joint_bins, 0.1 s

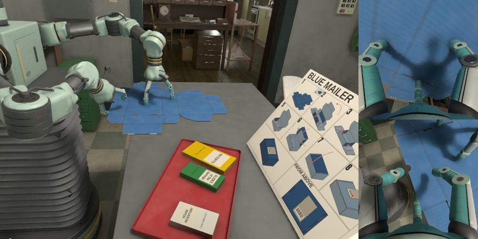R joints 81 50 -87 135 -126 55 -53, 409 -43 874, 25 68 -69, 69 -62 -37, 69, tips 0 -41 147, 36 20 146, -41 20 146. L joints 101 12 -107 70 -104 96 -94, 581 51 855, 1 0 -100, -51 -86 0, 137, tips 0 76 146, 65 -39 146, -67 -39 146. Torso joints 247. Base. Camera 583 -1014 1308, 9 88 -47, 100 -8 4

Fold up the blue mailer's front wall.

133 126 131 121 139 130 120 102 128 128 128 128 128 128 129 128 128 128 128 128 128 128 128 128 244 128 128 128 128 128 128 129 129 129 128 128 128 128
